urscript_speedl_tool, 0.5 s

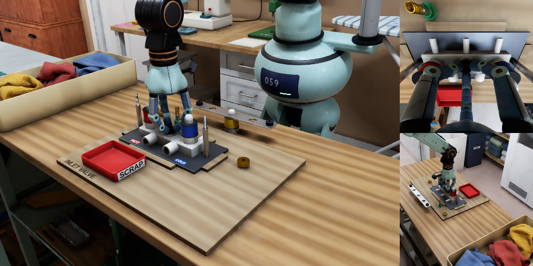R -85 369 747, 0 100 0, 33 -1 -94, 13, tips 0 -15 146, 14 8 146, -12 7 146. Base. Camera 436, -2 46 89, 100 4 0

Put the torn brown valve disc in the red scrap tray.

speedl(in_tool([-0.002, 0.001, -0.042, 0.02, -0.01, 0.00]), a=5)
rq_move(254)
set_thumb([0.000, -0.003, 0.002])
set_index([0.003, 0.001, 0.002])
set_middle([-0.003, 0.002, 0.002])
set_base([0.000, 0.000, 0.000])
